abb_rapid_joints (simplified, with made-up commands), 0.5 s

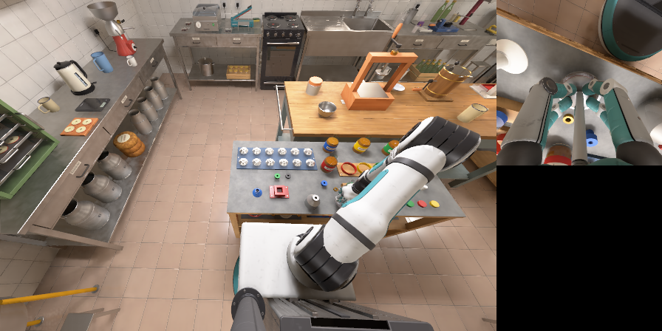R joints 46 52 108 -1 19 -104, 388 -346 28, 0 -1 -100, 52 85 -1, 24, tips 0 -21 145, 20 -6 145, 11 16 144, -11 16 144, -19 -6 145. Torso joints 805. Base. Camera 11 190 929, 55 2 -83, 3 -100 0
MoveAbsJ [46.4,52.5,107.9,-1.4,19.4,-103.5], v10, fine, tool0;
g_MoveTo 24.4;
Set_thumb [0.0,-20.9,144.9];
Set_index [20.2,-6.1,144.9];
Set_middle [11.3,16.4,144.4];
Set_ring [-11.4,16.2,144.3];
Set_little [-19.5,-5.9,144.5];
Set_torso [805.2];
Set_base [0.0,0.0,0.0];

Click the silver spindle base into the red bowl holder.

MoveAbsJ [46.3,52.5,107.8,-1.3,19.4,-103.5], v10, fine, tool0;
g_MoveTo 43.5;
Set_thumb [0.0,-33.6,149.8];
Set_index [34.2,-11.1,149.7];
Set_middle [17.2,23.0,147.7];
Set_ring [-16.8,21.7,147.6];
Set_little [-24.2,-7.7,146.9];
Set_base [-0.2,-0.2,-0.1];
